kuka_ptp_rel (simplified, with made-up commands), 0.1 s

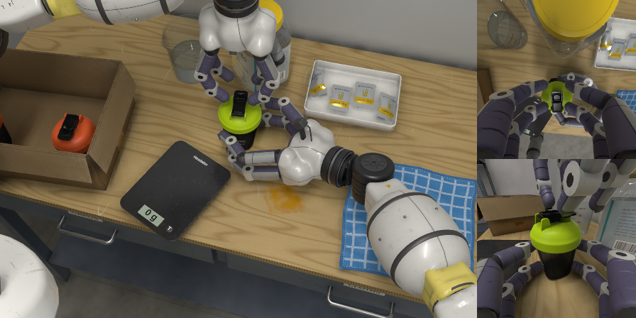R joints 102 18 -117 78 19 38 165, 779 184 46, -6 97 -25, 100 6 0, 78, tips 30 -52 234, 29 51 234, -29 47 234, -29 -46 234. L joints 124 20 -113 68 -57 93 -18, 805 206 171, 0 0 -100, 49 -87 0, 39, tips 30 32 235, 29 -32 235, -29 -32 235, -29 33 234. Torso joints 445. Camera 239 -281 1100, 38 34 -86, 62 -78 -3

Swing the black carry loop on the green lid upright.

R: PTP_REL {A1 -0.02, A2 -0.09, A3 -0.02, A4 -0.11, A5 0.00, A6 0.04, A7 0.04}
R: GRIP(62.7)
L: PTP_REL {A1 -0.33, A2 0.41, A3 -0.04, A4 0.64, A5 -0.31, A6 -0.89, A7 0.51}
L: GRIP(39.5)
